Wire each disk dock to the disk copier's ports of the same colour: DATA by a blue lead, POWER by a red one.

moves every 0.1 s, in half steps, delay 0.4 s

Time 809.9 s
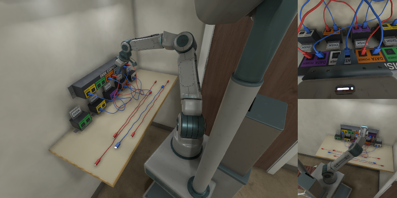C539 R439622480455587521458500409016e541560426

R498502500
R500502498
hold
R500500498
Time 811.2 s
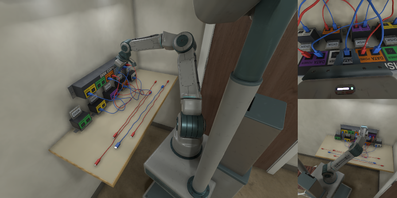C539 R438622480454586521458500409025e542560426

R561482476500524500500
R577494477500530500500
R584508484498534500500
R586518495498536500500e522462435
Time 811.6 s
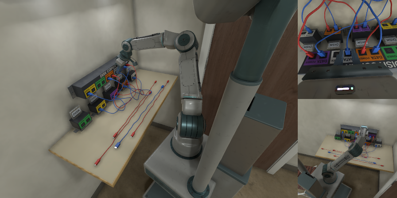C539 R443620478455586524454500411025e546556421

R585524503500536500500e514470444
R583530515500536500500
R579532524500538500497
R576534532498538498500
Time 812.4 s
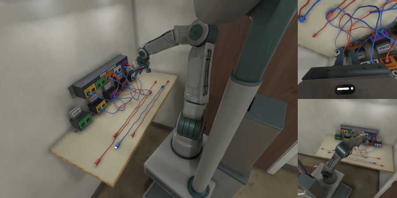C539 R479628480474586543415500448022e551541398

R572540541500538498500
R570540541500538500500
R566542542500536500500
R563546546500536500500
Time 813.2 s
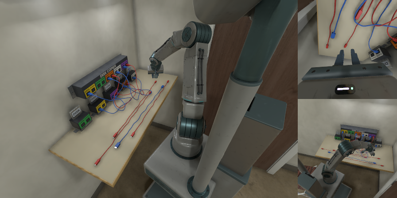C539 R509645498500587550400500501022e547545407

R478548553500532500500
R462536544500524500500
R458524533502516500500
R470510519
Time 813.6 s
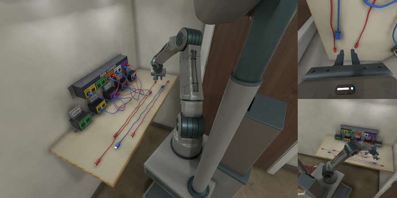C539 R515657510514587548404500528022e541555420

R487502506
R498500502500500500500
hold
hold
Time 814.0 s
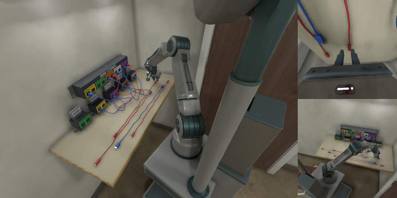C539 R507663518520587546409500540022e533563428

hold
R500506500
R500516502500502500500
R501522504
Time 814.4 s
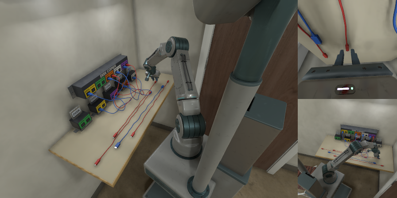C539 R507663518520587546409500541022e533564429

R501520504
R502518502
R500512500
R500506500
hold
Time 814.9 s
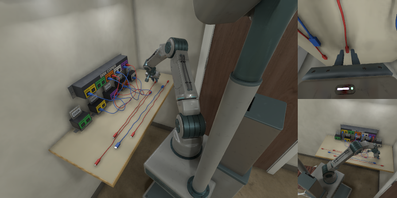C539 R507667519521587546409500541022e532566430

hold
R500504500500500500478
Re506504503
hold
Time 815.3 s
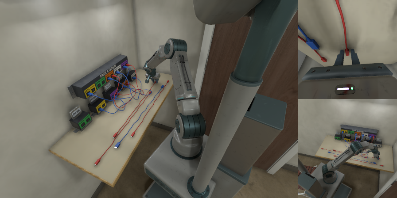C539 R507669519521587546409500541022e532567431

hold
hold
hold
R500494500500498500500
R498486502500496500500
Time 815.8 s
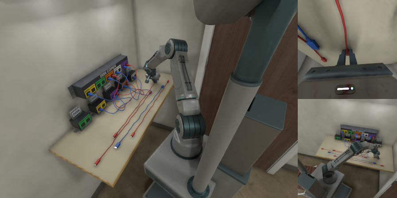C539 R507669519521586546409500541011e532567431

R493474503500486500500
R491468505500476500500
R486470508500468500500
R480476511500466500500
R475482514500464500500
R473486514500462500500
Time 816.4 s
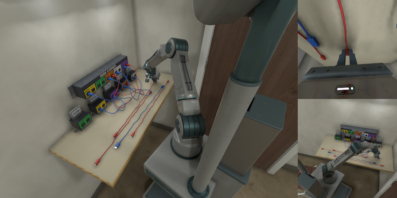C539 R506665519517586547406500534011e535564429

R473490514500462500500
R473490515500464500500e536516515
R471492515500464502500
R471494513500464502500
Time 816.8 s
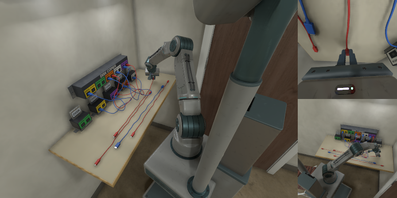C539 R502660522505587550400500509011e541564429

R469496513502462500500
R469496513502462500500
R469498513500464500500
R470500511500464500500
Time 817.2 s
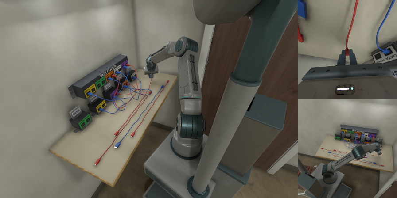C539 R495658525490587549402500481011e548568433

R468502511500462500500
R470502511502462500500
R470504509502464502500
R470504509500464500500e514556527
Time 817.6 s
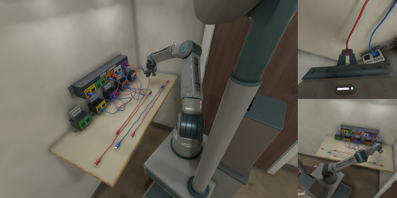C539 R489658527477587544411500454011e554576437

R470506509500462500500
R472510511500462500500
R470508511500464500500
R470508509500468500500
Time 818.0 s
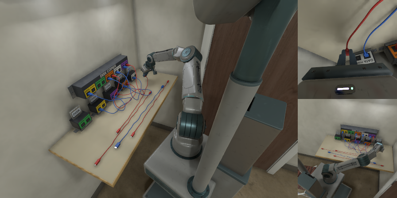C539 R482658529465586537427500431011e557587443

R472508511502476500500
R472508511502486500500
R481504507500494500500
R491500503500498500500
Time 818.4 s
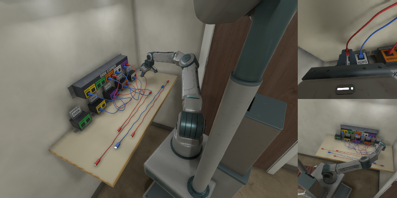C539 R475660532457587525449500414011e554598448

R498498502
hold
hold
R500500500
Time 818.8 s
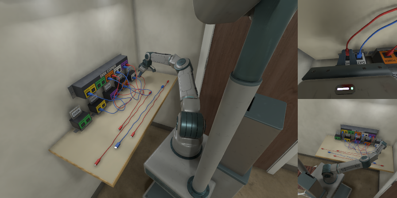C539 R470661533454586521458500409011e549602450

hold
hold
R489500504
R478500508
R476500512
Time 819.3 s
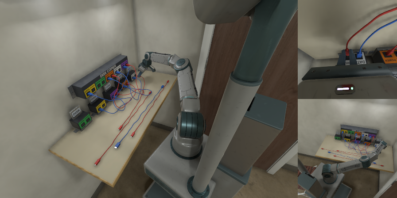C539 R470661533454586521458500409011e549603450

R478500512
R480498511
R478500510
R484500509
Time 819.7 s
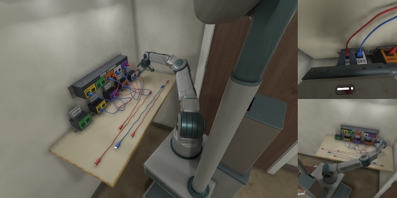C539 R466661535454586521458500409011e544604451

hold
R493500503
R502500500504500503500
R502500498
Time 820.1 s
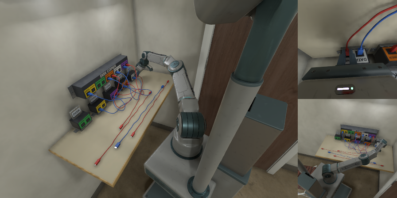C539 R465661536455587520458499409011e540606451

hold
R502500498
hold
R500500498498500500510
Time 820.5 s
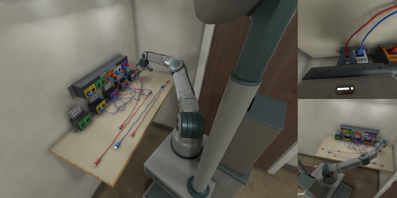C539 R465661536455586521458500409011e542605451

R500500498498500500509
hold
R504498501
R504496501
R509488497
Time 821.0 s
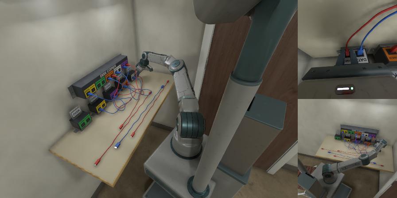C539 R465661536455587521458500409021e542605451

R518478491500496500500
R538460480502488500500e548476492
R556446469500482500500e567472488
R572436462500476500500
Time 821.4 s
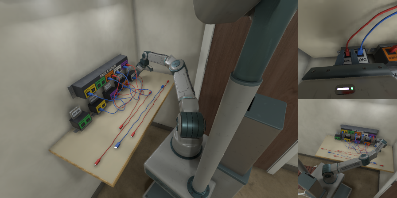C539 R466660535455587521458500409020e543604451

R575436456500472500500
R572438448500470500500
R568442439498470500500
R558450427498470500500
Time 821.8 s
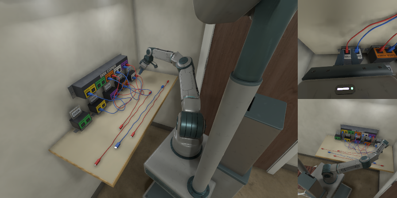C539 R477650530452586516470501405020e556598448

R546462415498470500500e569476464
R526476401500470500500e565480465
R508490396500470500500e557482465
R491504393498470500500e544486469
